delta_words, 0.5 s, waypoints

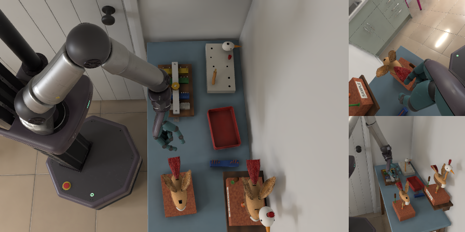R 9 1136 268, 70 49 -51, -71 43 -56, 11, tips 15 29 124, 15 65 125, 7 43 74, -10 40 66, -21 39 60. Base. Camera 2178, 0 95 31, 100 0 0

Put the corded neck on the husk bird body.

R right 39 away 78 tipnear 8 ccw 36 tipright 4 open 1t500500500i500500499m500500500r500500500l500500500 B500500500
